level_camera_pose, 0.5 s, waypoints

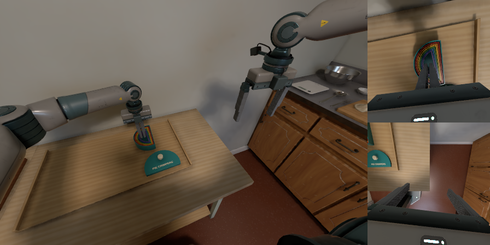R 258 310 397, 0 100 0, 97 0 23, 128. L -220 536 510, 0 100 0, 94 0 35, 5. Base. Camera 592, 0 66 75, 100 0 0
R564577349500600500597500523128 L445634378500600500594500535005 B500500500

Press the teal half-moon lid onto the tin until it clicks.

L460625360500600500588500453046
